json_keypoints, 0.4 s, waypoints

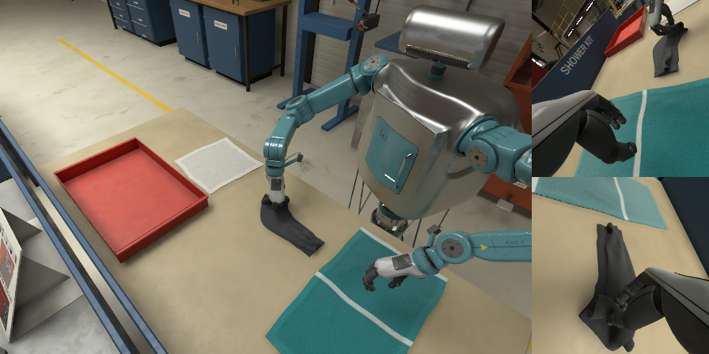R 479 -92 862, -13 -32 -94, 35 87 -35, 4, tips 15 32 126, 21 51 126, 3 50 125. L 354 334 936, 0 0 -100, -93 38 0, 36, tips 15 -21 124, 21 -72 125, 4 -72 125. Base. Camera 777 611 1675, -25 -70 -67, -94 33 1
{"right": {"points": [494.2, -53.1, 974.3, 474.5, -102.1, 866.0, 482.9, -81.4, 857.7], "thumb": [14.9, 31.6, 125.8], "index": [21.2, 50.7, 125.6], "middle": [3.1, 50.1, 125.4]}, "left": {"points": [353.5, 334.1, 1056.1, 327.9, 344.8, 936.1, 379.5, 323.6, 936.2], "thumb": [15.3, -21.5, 123.8], "index": [20.8, -72.1, 125.4], "middle": [4.0, -72.4, 125.1]}, "base": [0.0, 0.0, 0.000]}

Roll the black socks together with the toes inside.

{"right": {"points": [502.5, -32.1, 966.7, 478.7, -92.2, 864.4, 489.8, -65.0, 850.9], "thumb": [14.9, 30.3, 123.8], "index": [21.2, 64.3, 125.3], "middle": [4.4, 63.0, 125.0]}, "left": {"points": [353.6, 334.4, 1055.8, 328.2, 344.9, 935.8, 379.6, 323.8, 935.9], "thumb": [15.5, -21.3, 123.8], "index": [20.8, -71.7, 125.3], "middle": [3.9, -72.7, 125.2]}, "base": [0.0, -0.1, 0.000]}
